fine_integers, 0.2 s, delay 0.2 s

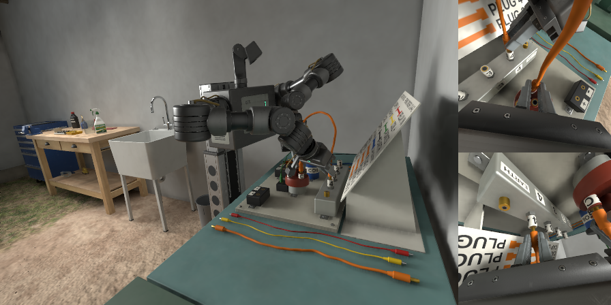R 550 -185 934, 24 67 -70, -94 33 -1, 14. L 435 -159 932, 46 -54 -70, -76 -65 0, 14. Base. Camera 832 -958 1237, -66 70 -26, 74 67 -9
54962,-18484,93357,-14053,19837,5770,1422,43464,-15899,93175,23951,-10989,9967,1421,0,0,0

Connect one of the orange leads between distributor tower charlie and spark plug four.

54882,-18467,91806,-14160,19882,5836,31,43484,-15849,91770,23970,-11002,9919,31,-5,0,-2
